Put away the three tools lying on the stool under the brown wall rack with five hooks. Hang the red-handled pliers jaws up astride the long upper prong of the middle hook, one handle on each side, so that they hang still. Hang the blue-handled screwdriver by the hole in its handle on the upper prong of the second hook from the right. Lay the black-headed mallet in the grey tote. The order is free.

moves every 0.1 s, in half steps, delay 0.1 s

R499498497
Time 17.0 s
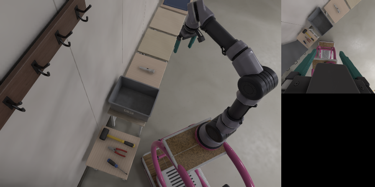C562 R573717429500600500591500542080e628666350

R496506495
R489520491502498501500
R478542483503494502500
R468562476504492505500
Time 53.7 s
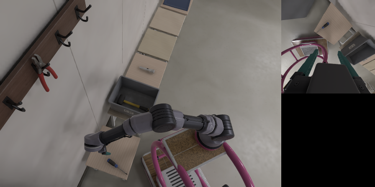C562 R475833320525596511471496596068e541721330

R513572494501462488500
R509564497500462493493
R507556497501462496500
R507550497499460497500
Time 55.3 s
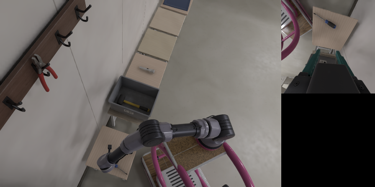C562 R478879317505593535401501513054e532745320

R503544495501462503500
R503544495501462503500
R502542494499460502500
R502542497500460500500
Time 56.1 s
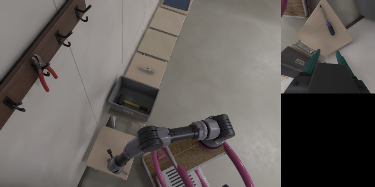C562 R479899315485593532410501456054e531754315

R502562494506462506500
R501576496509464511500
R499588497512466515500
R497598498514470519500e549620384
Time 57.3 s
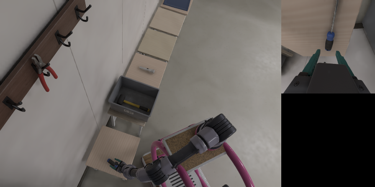C562 R477946314445575536445500416054e548808282

R500500500
hold
hold
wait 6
Re487494515
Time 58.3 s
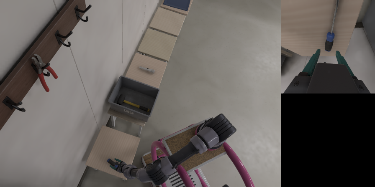C562 R477946314444574536446499416054e549809282

Re479490527
R495502504e476494537
R489514505499502497500e478510543
R481528511499504494500
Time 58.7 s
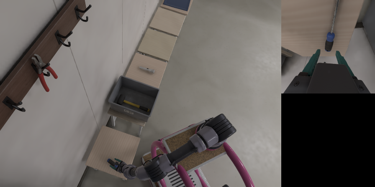C562 R477947315444574536446499416054e545808287

R473538515499504494500
R472542517498502496500
R476534515
R483522510
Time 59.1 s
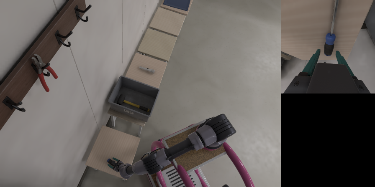C562 R471954318448577537444501417054e544816297

hold
R499500502
hold
R500498500500500500493
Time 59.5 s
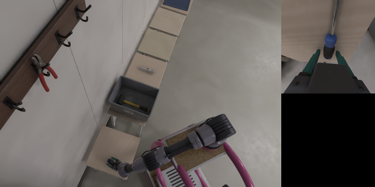C562 R469958319448577536444501417054e544821301

hold
hold
hold
R503498499500500500493
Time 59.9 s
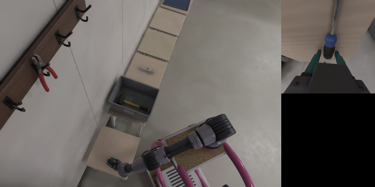C562 R469958319448577536444501417047e544821301

hold
R501496498499500502493
R500496500
R500498500500500500493
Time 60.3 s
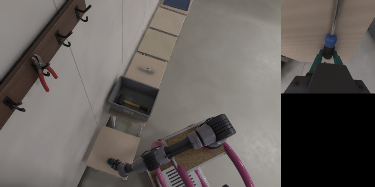C562 R469958319447577536444500417034e544821301

hold
R500498500500500500493
R502498501500500500504
hold
hold
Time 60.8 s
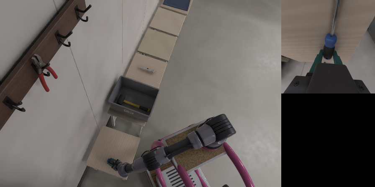C562 R469958319448577536444500417033e544821301

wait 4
R501482498
R501460498
R499430497
R502406501
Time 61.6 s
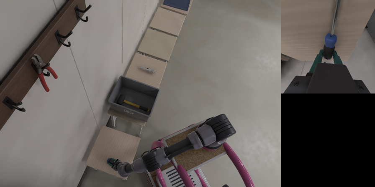C562 R469954319447577536444500417033e543817299

R502390504497500501500
R503386509494500501500
R502384516491500499500e470368516
R501384517488500499500
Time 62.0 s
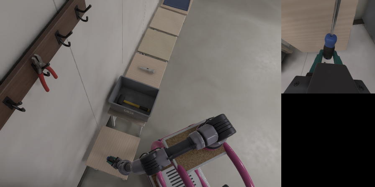C562 R469933320447577534444498417033e538793293

R501384520487500498500
R502386518487498498500
R502384518487498501500
R502384518487498501500
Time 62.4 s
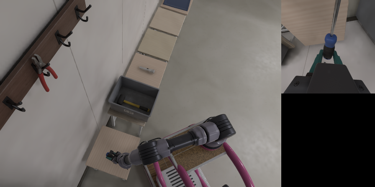C562 R470909324447580526445491417033e533765303

R501384517487498498500e507384565
R501384517487498498500e517386564
R501384517487498501500e524392564
R502386518487498501500e529396575
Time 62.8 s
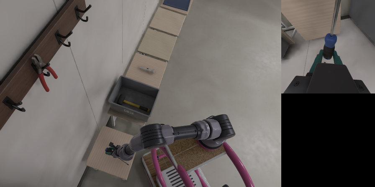C562 R470885327446582518446483417033e534740317

R501384520490498501500e536400575
R501384520490498501500
R499384519492500502500e550410555
R499384519494498501500e555414540
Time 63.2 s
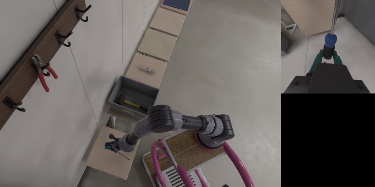C562 R470861331445583511448476418033e542719332

R502384518496498502500e562416520
R502384518498498503500
R501384520499500504500
R501384520501500506500
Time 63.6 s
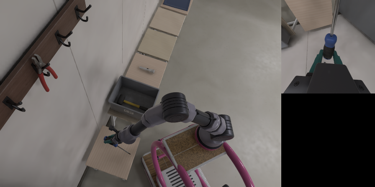C562 R470837335443582508449472419033e555701337

R501386520503500507500
R500384522506500506500
R501384520506500506500
R501384520507500507500
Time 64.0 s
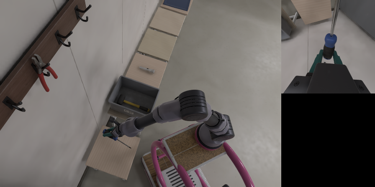C562 R470813340440579509451472418033e571687332

R502384523509500508500
R501382520512500508500e568474435
R500382522513500509500e564480437
R499384523515502510500e558486442
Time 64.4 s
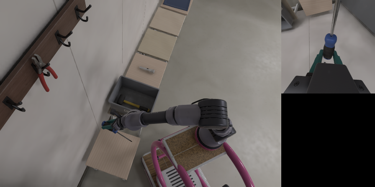C562 R470788344435575513453474416033e586680320

R499384523517502511500e553490449
R500382524517502511500e550492454
R500382524517502511500e545498451
R500382524517502511500e540500455
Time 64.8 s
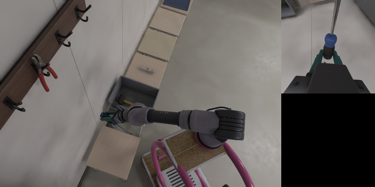C562 R470764349430568521454480414033e597677309

R499382523517500511500e533504457
R500382524517500511500e528506461
R502382523517502511500e524506468
R500380524517502511500e519504475
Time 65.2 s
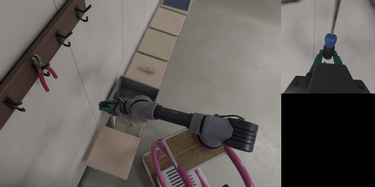C562 R470739354425560529455487411033e605677301

R499380523517502511500e512508472
R500382522517500511500e507508476
R501382520517500511500e507504486
R500382522517500511500e503502495
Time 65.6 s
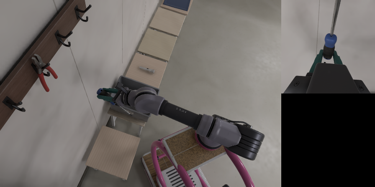C562 R470714359421550536455494411033e608678295

R498380521517500511500e499500502
R498380518515500510500e489504498
R496382517513500509500e479508496
R494382513514500507500e475506505
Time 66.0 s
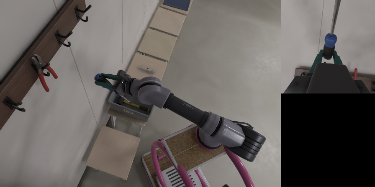C562 R470689364418540541456501410033e608679295

R492382512514500507500e476500518
R492382512513500506500e472498527
R489382509511500505500e466498533
R488384507511498505500
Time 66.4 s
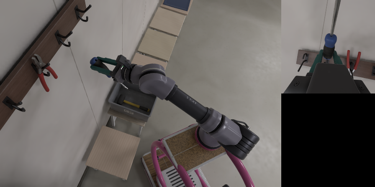C562 R468665367417532545455508411033e602679298

R488388504511498505500
R489398505509498504500
R491424503508498503500
R496450502
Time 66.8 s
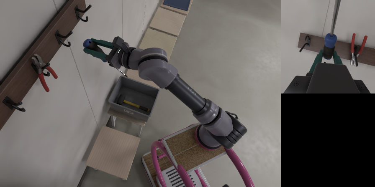C562 R465642368416527546456514411033e593680307

R498474499
R501486498502500501500
hold
hold
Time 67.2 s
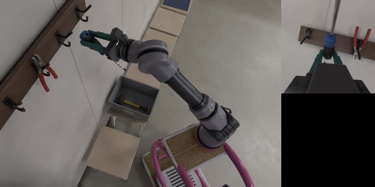C562 R464635369415525547456516411033e589680312

R501498498
hold
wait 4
R504498498
hold
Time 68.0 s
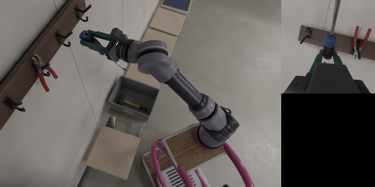C562 R464635369415525547456516412033e588680312

hold
hold
R492492502499500497500
R478486507
R468482515499500497500
